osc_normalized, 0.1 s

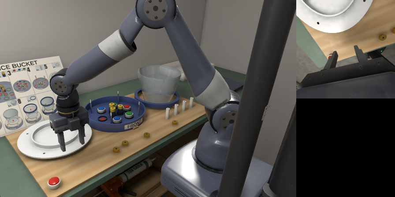R 414 333 105, 0 0 -100, -8 -100 0, 55. Base. Camera -206 607 583, 64 -64 -42, -69 -72 4

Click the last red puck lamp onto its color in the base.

[-0.064, 0.132, -0.020, 0.001, -0.003, 0.030, 0.00, 0.000, 0.000, 0.000]
